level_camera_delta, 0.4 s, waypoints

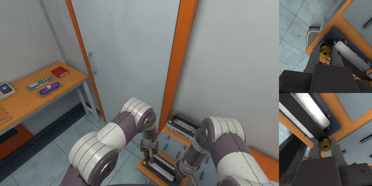R 218 827 220, 0 100 0, 90 0 44, 27. L 53 828 341, 0 100 0, 99 0 -11, 28. Base. Camera 901, 0 69 72, 100 0 0

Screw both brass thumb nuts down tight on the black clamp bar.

R500500502501604500495 L500500500500604501495 B500500500
